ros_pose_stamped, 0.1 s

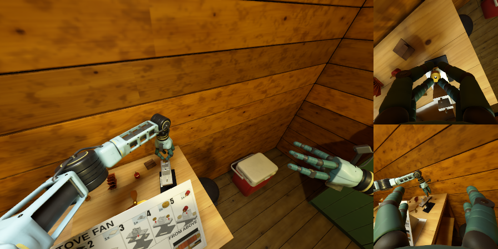R 438 -328 370, 60 80 -7, 73 -58 -37, 112, tips 19 -66 131, 19 66 131, -19 66 131, -19 -66 131. L 588 150 139, 0 0 -100, -8 -100 0, 6, tips 19 11 132, 19 -11 131, -19 -12 132, -19 12 131. Base. Camera 140 5 713, 78 5 -62, 7 -100 0
right_pose: {position: {x: 0.4377, y: -0.3283, z: 0.3699}, orientation: {x: -0.704, y: -0.200, z: -0.541, w: 0.415}}
right_gripper: {position: 0.1117}
right_thumb: {thumb_x: 0.0186, thumb_y: -0.0658, thumb_z: 0.1312}
right_index: {index_x: 0.0186, index_y: 0.0657, index_z: 0.1312}
right_middle: {middle_x: -0.0186, middle_y: 0.0657, middle_z: 0.1312}
right_ring: {ring_x: -0.0186, ring_y: -0.0657, ring_z: 0.1312}
left_pose: {position: {x: 0.5882, y: 0.1496, z: 0.1391}, orientation: {x: 0.999, y: -0.039, z: 0.001, w: 0.001}}
left_gripper: {position: 0.0057}
left_thumb: {thumb_x: 0.0190, thumb_y: 0.0112, thumb_z: 0.1316}
left_index: {index_x: 0.0186, index_y: -0.0107, index_z: 0.1313}
left_middle: {middle_x: -0.0186, middle_y: -0.0116, middle_z: 0.1317}
left_ring: {ring_x: -0.0186, ring_y: 0.0121, ring_z: 0.1312}
base: {forward: 0.0000, left: 0.0000, turn_left: 0.000}

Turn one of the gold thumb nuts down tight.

right_pose: {position: {x: 0.4379, y: -0.3284, z: 0.3696}, orientation: {x: -0.703, y: -0.200, z: -0.541, w: 0.415}}
left_pose: {position: {x: 0.5852, y: 0.1608, z: 0.1397}, orientation: {x: 0.957, y: 0.289, z: 0.001, w: 0.000}}
left_gripper: {position: 0.0059}
left_thumb: {thumb_x: 0.0189, thumb_y: 0.0115, thumb_z: 0.1315}
left_index: {index_x: 0.0186, index_y: -0.0110, index_z: 0.1314}
left_middle: {middle_x: -0.0186, middle_y: -0.0117, middle_z: 0.1320}
left_ring: {ring_x: -0.0186, ring_y: 0.0117, ring_z: 0.1310}
base: {forward: 0.0000, left: 0.0001, turn_left: 0.000}
